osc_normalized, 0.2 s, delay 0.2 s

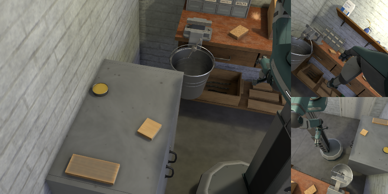R 25 -292 1023, -4 -46 -89, -22 -86 46, 83, tips 15 -2 124, 21 94 126, 4 97 125. Camera 689 701 2051, -8 -65 -75, -99 11 0

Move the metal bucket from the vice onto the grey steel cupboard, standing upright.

[0.109, -0.262, -0.005, 0.054, -0.176, -0.018, 0.01, 0.000, 0.045, 0.002, 0.000, -0.049, -0.001, 0.000, -0.041, 0.000]
